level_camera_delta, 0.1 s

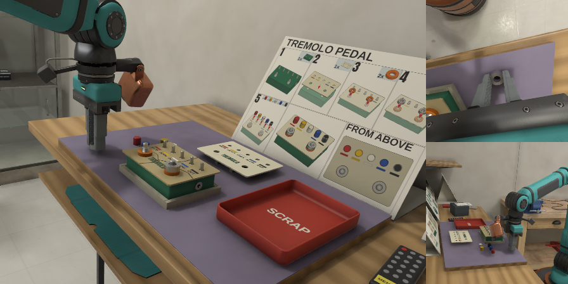R -202 270 680, 0 100 -1, -65 0 76, 22. Camera 312, 4 34 94, 99 -11 0

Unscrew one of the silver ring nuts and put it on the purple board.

R500510500501502499478
